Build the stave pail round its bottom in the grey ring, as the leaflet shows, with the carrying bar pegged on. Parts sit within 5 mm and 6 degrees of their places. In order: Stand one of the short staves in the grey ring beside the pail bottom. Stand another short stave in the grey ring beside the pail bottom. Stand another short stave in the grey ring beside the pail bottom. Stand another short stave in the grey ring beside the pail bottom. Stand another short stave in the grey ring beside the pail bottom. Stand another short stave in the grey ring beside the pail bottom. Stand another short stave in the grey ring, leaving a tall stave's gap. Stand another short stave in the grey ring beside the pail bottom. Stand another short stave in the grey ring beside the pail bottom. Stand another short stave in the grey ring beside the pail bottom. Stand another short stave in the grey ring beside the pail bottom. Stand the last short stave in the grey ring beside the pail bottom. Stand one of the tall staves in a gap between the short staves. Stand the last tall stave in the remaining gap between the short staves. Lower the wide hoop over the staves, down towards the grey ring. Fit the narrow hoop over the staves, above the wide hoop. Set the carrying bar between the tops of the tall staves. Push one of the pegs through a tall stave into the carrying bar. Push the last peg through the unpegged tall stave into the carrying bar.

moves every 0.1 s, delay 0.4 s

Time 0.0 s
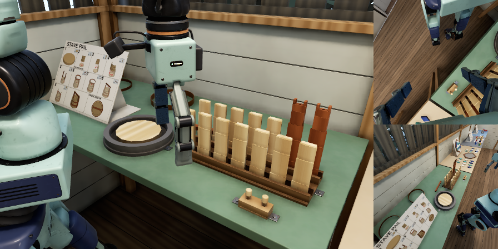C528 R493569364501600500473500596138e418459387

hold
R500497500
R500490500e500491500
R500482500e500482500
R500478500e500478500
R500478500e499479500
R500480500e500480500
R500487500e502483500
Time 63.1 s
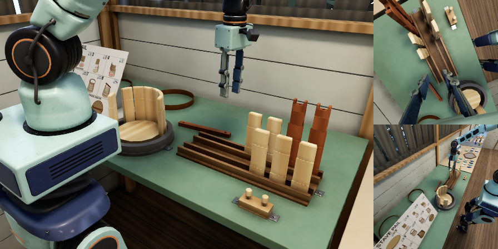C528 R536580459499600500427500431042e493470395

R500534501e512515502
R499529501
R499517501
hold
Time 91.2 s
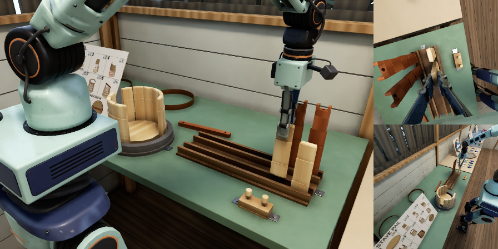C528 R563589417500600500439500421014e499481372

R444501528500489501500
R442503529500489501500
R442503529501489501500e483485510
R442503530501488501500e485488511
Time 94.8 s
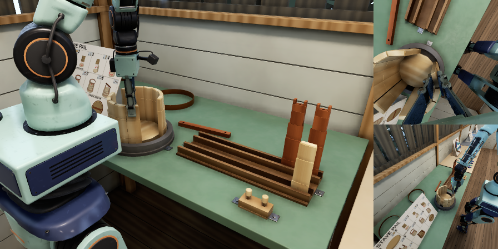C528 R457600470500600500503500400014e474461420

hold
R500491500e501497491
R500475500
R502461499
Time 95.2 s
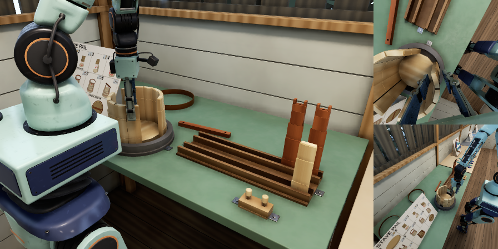C528 R457601470500600500503500400042e474461421

R504454499
R514459494499502500500
R529471486499505500500
R543483479500507501500
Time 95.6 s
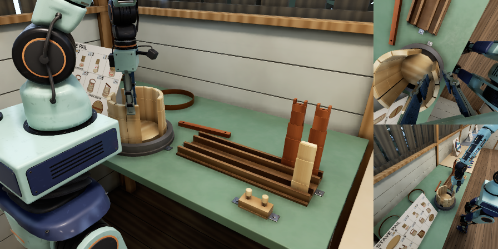C528 R457596470500600500503500400042e473459416

R553494474500509501500
R558500471500509500500
R559501471499509500500
R558501470499510499500
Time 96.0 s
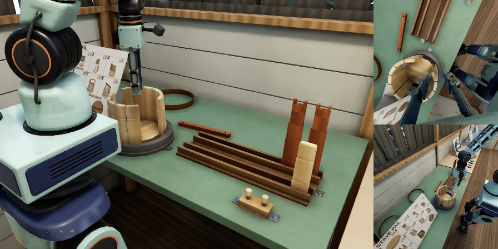C528 R465579466501600500498500400042e464452400

R559501470499510499500
R559501470500510499500e518512480
R559502470500510499500
R559502470499510499500
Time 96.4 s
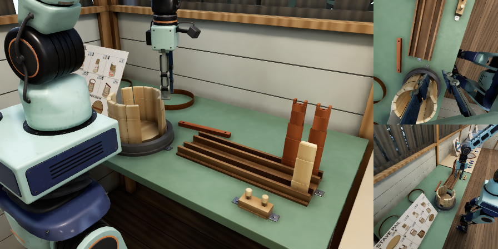C528 R490578453499600500485500401042e468454388

R559501471499509499500
R559501471499509499500
R559502470499510499500
R559502471499510499500e522521488
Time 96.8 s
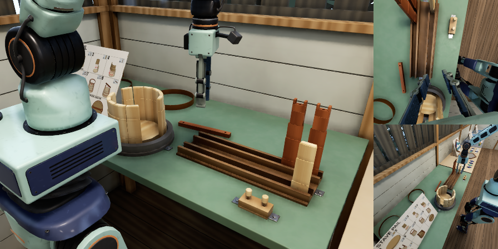C528 R514579439499600501470500405042e475459379

R559502471500510499500e523523489
R559502470500510499500e523524493
R559502471499510499500e524525496
R553508474499509499500e524527499
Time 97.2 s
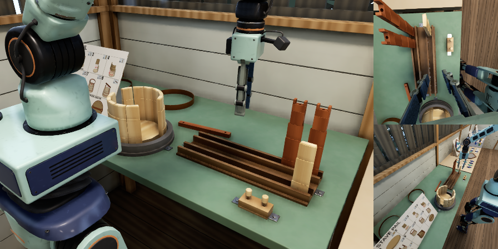C528 R540579426499600500457500410042e484466373

R545518478499507498500e523527500
R530528485499505498500
R515534494
R505537499
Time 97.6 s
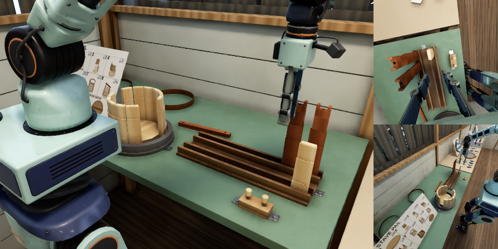C528 R564580413498600501444500417042e495478369

R501534502500500499500
R499524501
R499512500
hold
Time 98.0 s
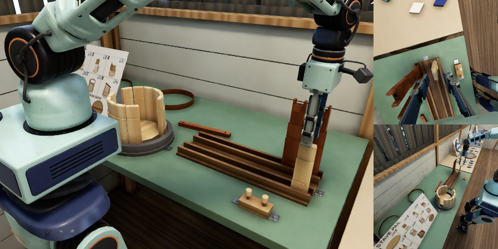C528 R575592407499600500439499421042e504489369

hold
hold
R500499500500500500460
R500499500500500500460
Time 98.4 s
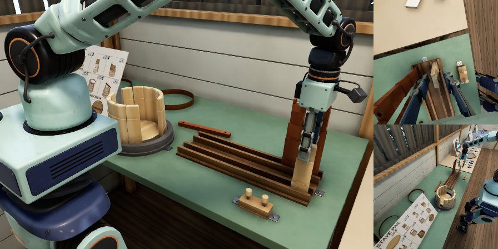C528 R575601407499600500439500421042e507493369

R500500501500500500460
R500500501500500500465
hold
hold
hold
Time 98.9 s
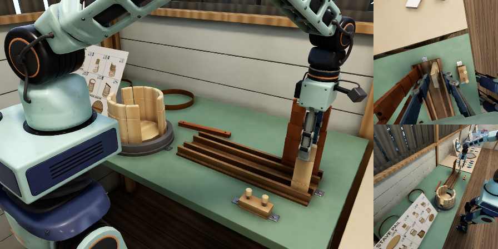C528 R575601407500600500439500421035e506493369

hold
R500492500
R501477499
R499463500
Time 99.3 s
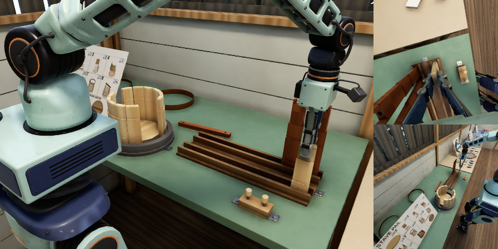C528 R575601407500600500439500421014e507493369

R497456502500499500500e487482499
R489460507500496500500
R476472515500492501500
R462485524500488501500
